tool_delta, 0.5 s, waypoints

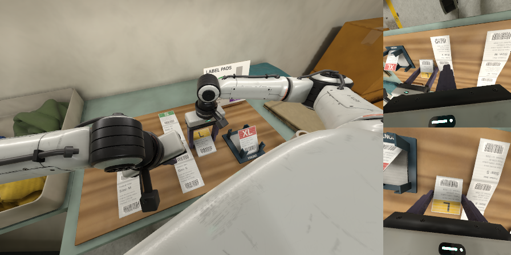R 45 481 340, 0 100 1, -94 0 -34, 88. L -59 392 207, 15 91 38, -90 28 -33, 0. Camera 502, 0 76 66, 100 0 0

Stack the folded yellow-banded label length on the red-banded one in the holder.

R500500501500500500487 L500500500500500500501
